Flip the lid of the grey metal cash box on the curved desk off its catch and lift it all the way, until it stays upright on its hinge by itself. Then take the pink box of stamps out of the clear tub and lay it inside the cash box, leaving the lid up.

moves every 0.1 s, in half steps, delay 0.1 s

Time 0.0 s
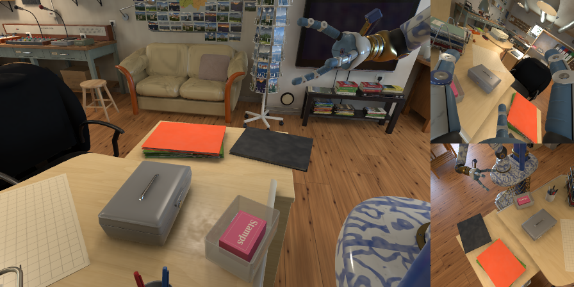C531 R555528400403507476476502597142t500418647i571541647m429541647e628477348

hold
Rt500508503i497498502m503498502
Rt500537510i482491507m517490507
Rt500569507i462482510m536479510
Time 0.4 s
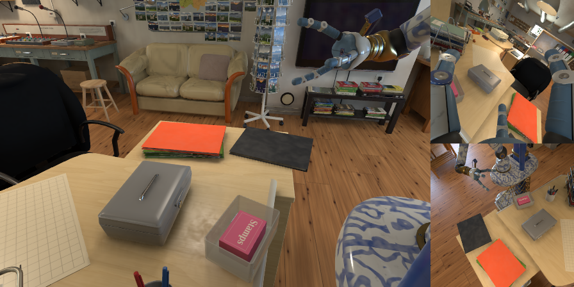C531 R555528400403507476476502597142t500420647i570541647m430541647e628477348

Rt500590489i452477507m546473507
Rt500576476i457479502m541475502
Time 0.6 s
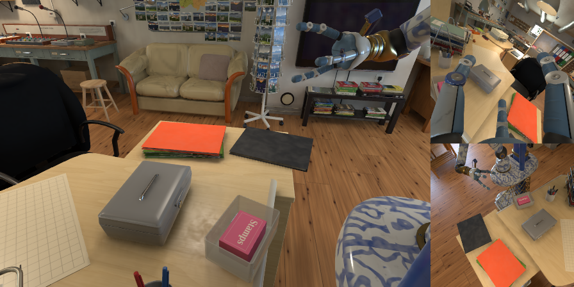C531 R555528400403507476476502597100t500454657i555533653m444532653e628477348

Rt500544479i474486499m525485499
Ri492496499m507496500
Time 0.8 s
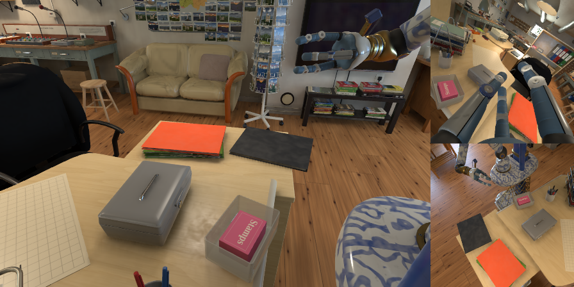C531 R555528400403507476476502597035t500513645i525519657m472515657e628477348

Rt500505496i499499499m502499499
Rt500494504i493494491m505497491
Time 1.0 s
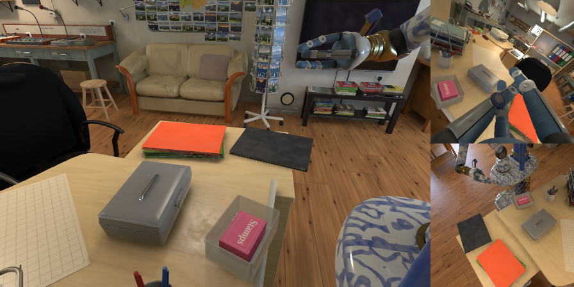C531 R555528400403507476476502597031t500528635i515514656m481510656e628477348

Rt500483509i496494474m507497474
Rt500473514i499495459m501500458
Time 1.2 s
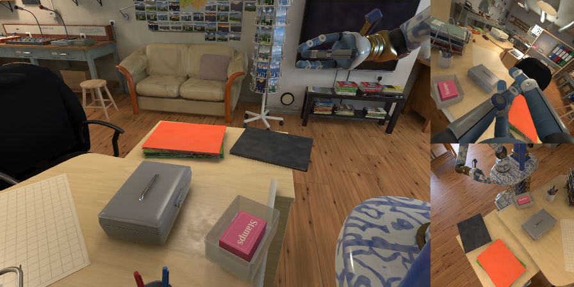C531 R555528400403507476476502597026t500528634i513512654m485508654e628477348

Rt500481508i508502463m495503465
Rt500482508m495505476
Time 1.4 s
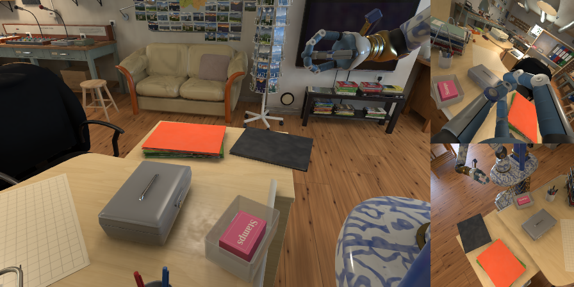C531 R555528400403507476476502597014t500520638i511505634m488505633e628477348

Ri503504492m497503493
Rt500495501i502502497m498502497
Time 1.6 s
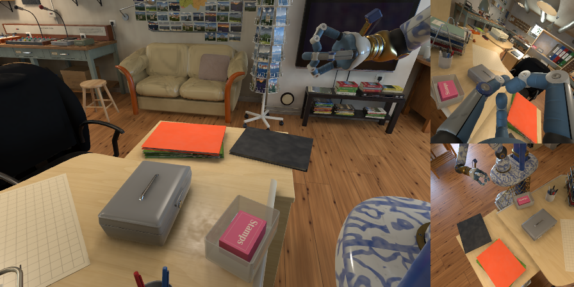C531 R555528400403507476476502597009t500505646i514508611m485508612e628477348

Rm499501498
R487512496508498494500i501500498
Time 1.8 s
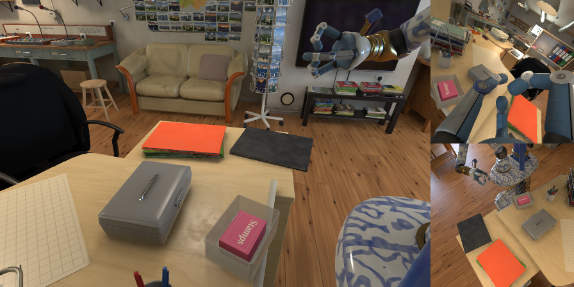C531 R555528400403507476476502597010t500502646i516509610m484509611e628477348

R468532488519494487500
R455542484524492482500m500500499
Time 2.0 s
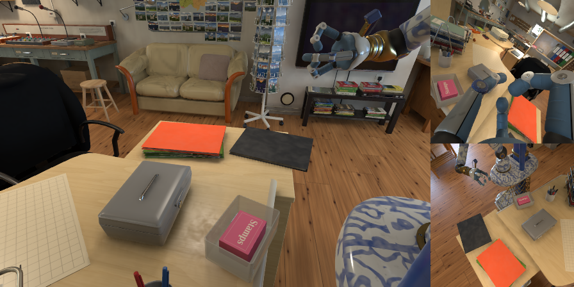C531 R554529400403509476476500597009t500500647i516510609m483509609e627477348

R453546484527492479500
R455546484527492479500
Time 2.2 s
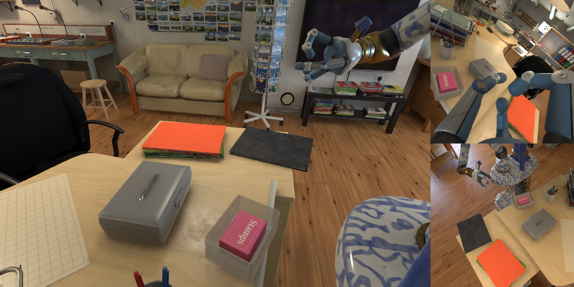C531 R549534398405517474472492596010t500500647i517509608m483510609e625477348

R455546484527492479500
R452546485527492479500
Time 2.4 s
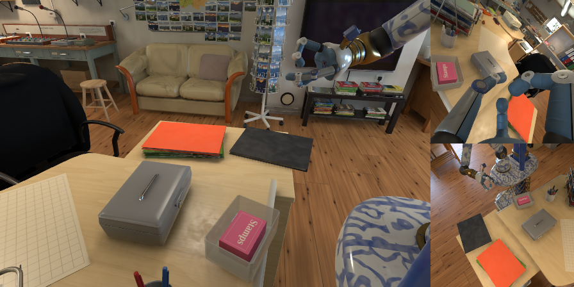C531 R544540396408527473468485594010t500500647i517509608m483509608e623476348

R452546485527490479500
R454546486528490477500
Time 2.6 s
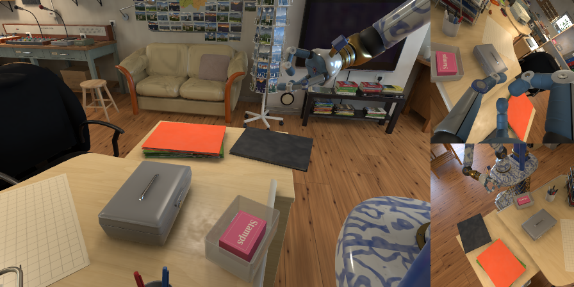C531 R539545394411537474464477590010t500500647i517509608m483509608e620475347

R452546485528490477500
R452546485525490478500
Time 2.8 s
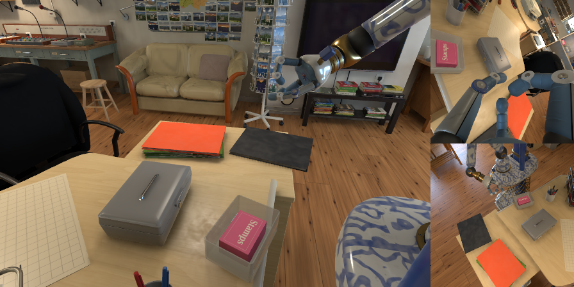C531 R534551393415547475458471586010t500500647i517509608m483509608e617475347

R452548487527490481500
R450550487527490481500
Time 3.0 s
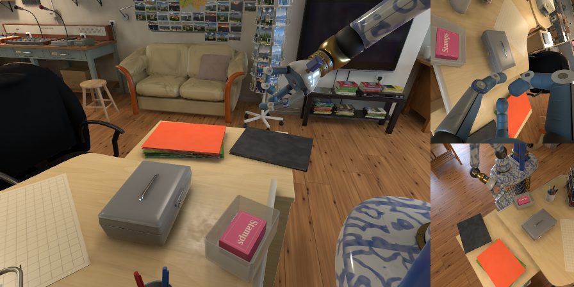C531 R528556391420556476452466581010t500500647i517509608m483509608e614475348

R448550484527492479500
R446552486529492480500
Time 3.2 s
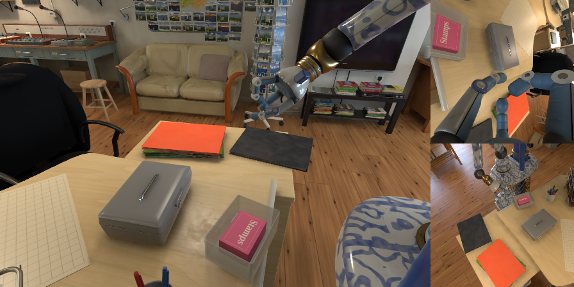C531 R523562390425563479447462575010t500500647i517509608m483509608e611475349

R446554484531492482500
R446556484530492484500
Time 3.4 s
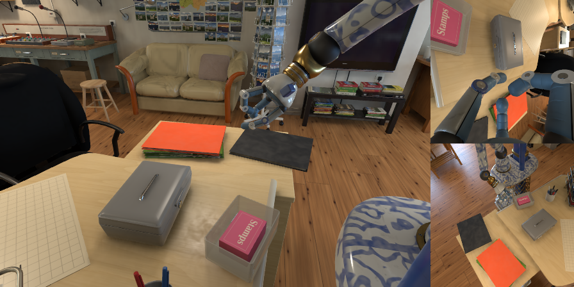C531 R517568388431570484441458569010t500500647i517509608m483509608e607476350

R445560483532492485500
R443564481531490488500
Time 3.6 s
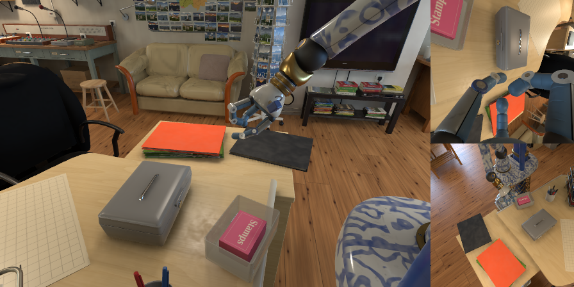C531 R511575386436576490436454562010t500500647i517509608m483509608e603477352

R443568481532488491500
R447570482532488497500
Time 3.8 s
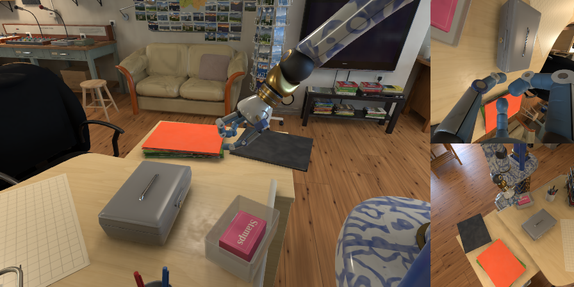C531 R505582384439579497432450554010t500500647i517509608m483509608e597479354

R451570481530486503500
R459572483529484507500
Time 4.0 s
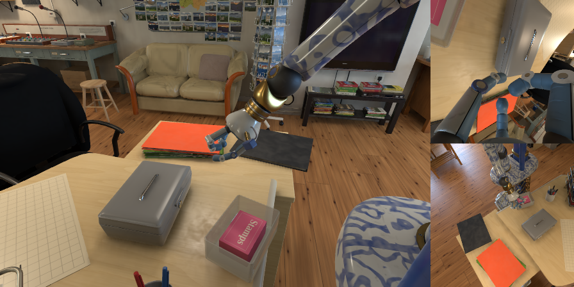C531 R498590382440580503429445544010t500500647i517509608m483509608e591482357

R463570483529484509500
R467562486526484512500
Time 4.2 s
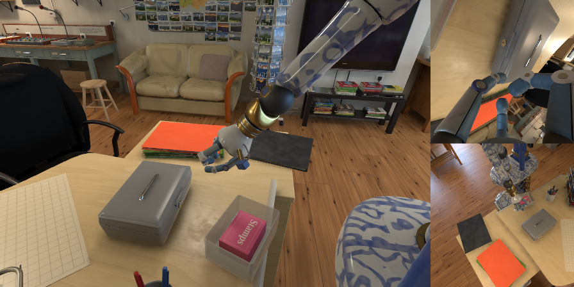C531 R493598380438578508428439533010t500500647i517509608m483509608e588489364

R471554487523486513500
R482538490515492511500
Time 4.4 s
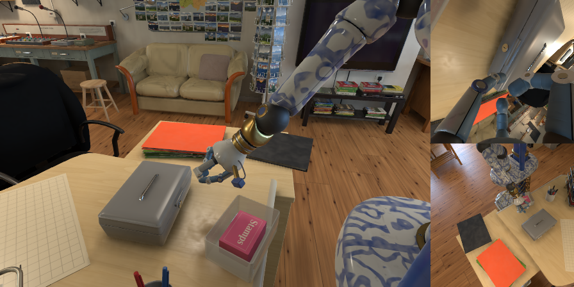C531 R489605379435575512428434522010t500500647i517509608m483509608e586496372

R494516494
hold
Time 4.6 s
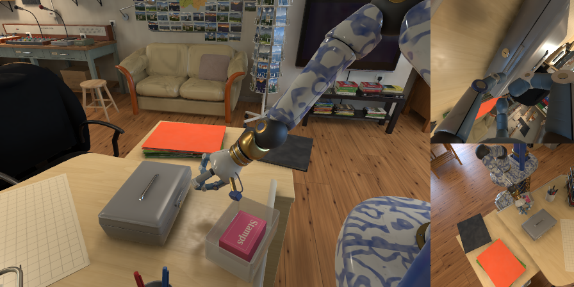C531 R487609377431571515431429515010t500500647i517509608m483509608e585503377

hold
hold
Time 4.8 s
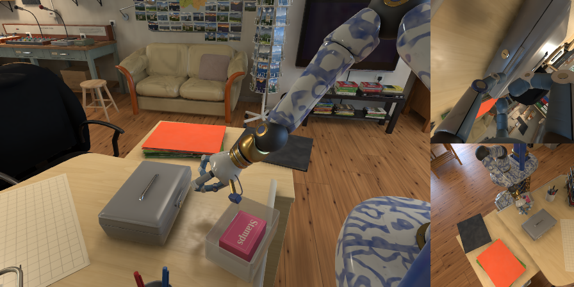C531 R487610377431570515431429515010t500500647i517509608m483509608e585504377

hold
R484520504501498498500
R467540505
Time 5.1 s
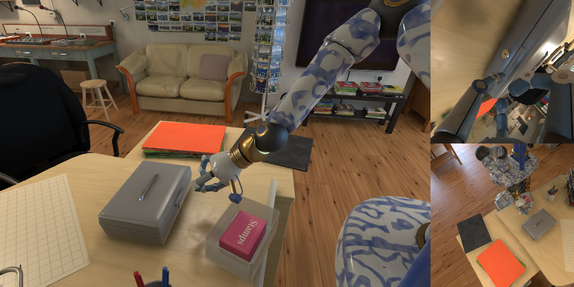C531 R487610377431570515431429515010t500500647i517509608m483509608e585504377

R470544503
R482538503
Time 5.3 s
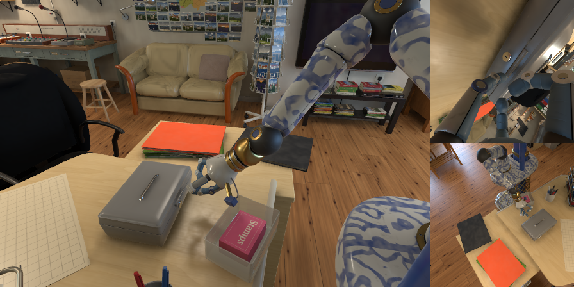C531 R483614378431571514430430514010t500500647i517509608m483509608e581508378

R484526504
R480518502
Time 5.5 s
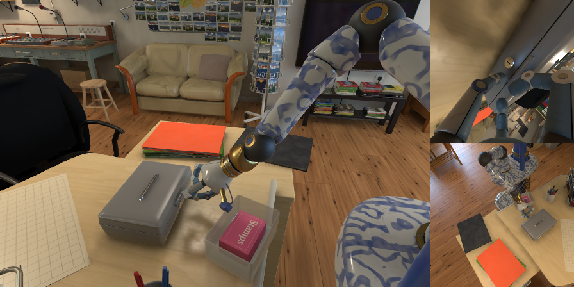C531 R481619378431571514430430514010t500500647i517509608m483509608e578512380

R482508505
R484500504
